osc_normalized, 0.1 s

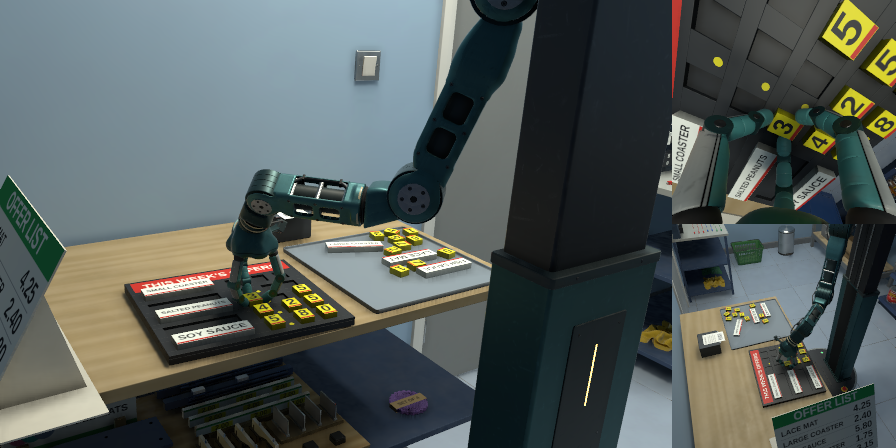R 415 246 814, 1 -1 -100, -100 7 -1, 32, tips 0 -24 152, 21 12 152, -21 12 151. Base. Camera -674 781 1377, 79 -52 -32, -54 -84 5

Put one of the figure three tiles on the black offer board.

[0.000, -0.002, 0.012, 0.000, 0.000, 0.000, 0.51, 0.000, 0.000, 0.000, 0.000, 0.000, 0.000, 0.000, 0.000, 0.000, 0.000, 0.000, 0.000]
